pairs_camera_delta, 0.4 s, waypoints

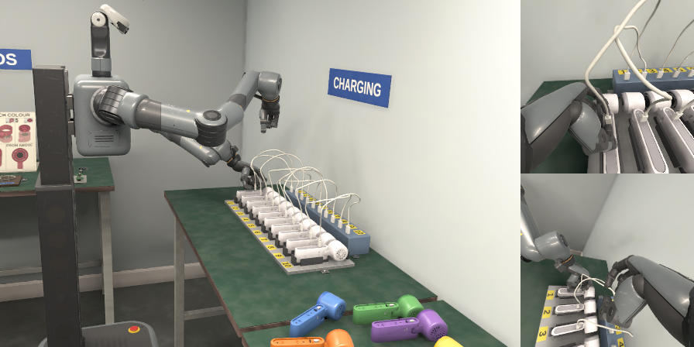R 15 -153 1813, -13 96 24, 21 -21 95, 6, tips 17 30 107, 25 62 109, 6 44 75, -13 40 67. L -19 66 1967, 23 94 -26, -83 5 -55, 11, tips 17 -27 107, 25 -64 109, 6 -44 68, -13 -41 61. Base. Camera 627, 5 -97 -25

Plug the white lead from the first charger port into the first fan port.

R: position x=+0 y=+0 z=+0 grip=+1 thumb thumb_x=+0 thumb_y=-1 thumb_z=+0 index index_x=+0 index_y=+0 index_z=+0 middle middle_x=+0 middle_y=+0 middle_z=+0 ring ring_x=+0 ring_y=+1 ring_z=+0 | L: position x=-2 y=-3 z=+0 rotation rx=+8.7 ry=+0.7 rz=+3.4 grip=+1 thumb thumb_x=+1 thumb_y=+0 thumb_z=+0 index index_x=+0 index_y=-1 index_z=+0 middle middle_x=+0 middle_y=+0 middle_z=+7 ring ring_x=+0 ring_y=+1 ring_z=+6
